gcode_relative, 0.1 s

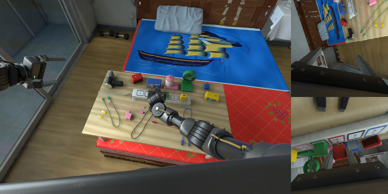R 655 -135 836, 71 -18 -68, 25 97 0, 37. L 573 328 1172, 66 -43 -62, -35 55 -76, 110. Base. Head -5 57. Camera 120 -6 1612, 55 -5 -84, -9 -100 0

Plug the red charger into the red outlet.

T1 G91 G1 X0.1 Y0.3 Z-2.6 A0.0 B0.0 C0.0 S26.0
